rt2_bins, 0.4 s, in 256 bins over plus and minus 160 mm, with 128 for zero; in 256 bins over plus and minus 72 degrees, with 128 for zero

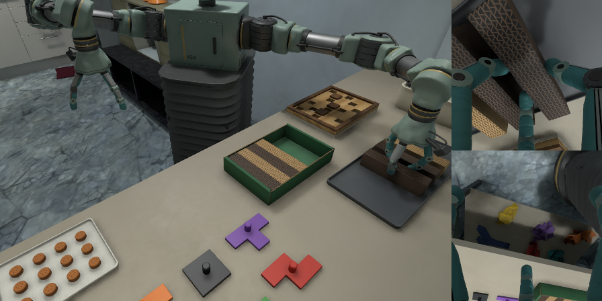R 459 -187 972, 0 0 -100, -71 71 0, 142, tips 0 -82 146, 71 41 146, -71 41 147. L 410 660 867, 0 0 -100, 81 -59 -1, 45, tips 0 32 147, 26 -16 146, -25 -16 146. Base. Camera 1089 376 1364, -76 -22 -61, -27 96 -1

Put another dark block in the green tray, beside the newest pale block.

0 128 128 128 128 128 128 0 128 128 128 128 128 128 128 128 128 128 127 148 128 128 128 209 128 125 127 126 131 127 130 131 127 128 128 128
